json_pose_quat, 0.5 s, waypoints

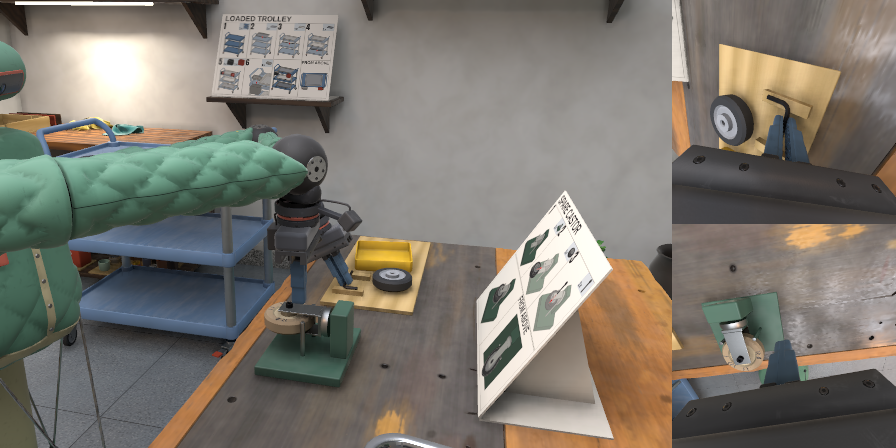R 753 97 166, 0 0 -100, 36 -93 0, 0. L 641 460 31, 48 13 -87, -84 -23 -49, 5. Camera 1207 -605 557, -46 83 -31, 87 49 1
{"right": {"position": [0.753, 0.097, 0.166], "rotation": [0.001, -0.984, -0.180, -0.002], "gripper": 0.000}, "left": {"position": [0.641, 0.460, 0.031], "rotation": [0.202, -0.768, 0.587, -0.157], "gripper": 0.005}}

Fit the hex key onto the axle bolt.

{"right": {"position": [0.753, 0.096, 0.167]}, "left": {"position": [0.643, 0.426, 0.073], "rotation": [0.079, -0.817, 0.564, -0.093], "gripper": 0.000}}
